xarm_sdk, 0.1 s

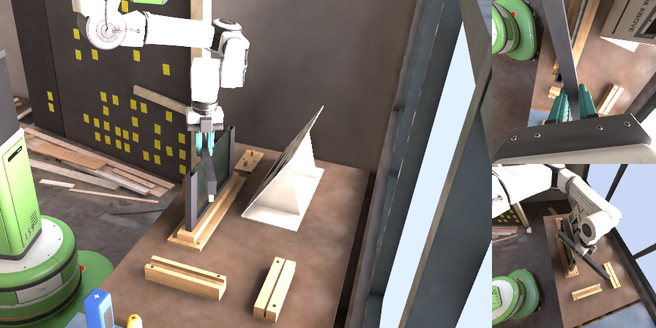R 643 -151 314, 0 0 -100, 96 27 0, 20. Base. Camera 821 -1299 970, -4 86 -51, 99 8 6
arm.set_servo_cartesian([643.0, -151.4, 314.2, 180.0, 0.2, 105.5])
arm.set_gripper_position(185)
base.move(0.0, 0.0, 0.0)

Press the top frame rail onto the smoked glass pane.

arm.set_servo_cartesian([644.4, -103.5, 313.8, 180.0, 0.2, 97.0])
arm.set_gripper_position(93)
base.move(-0.1, 0.0, 0.0)
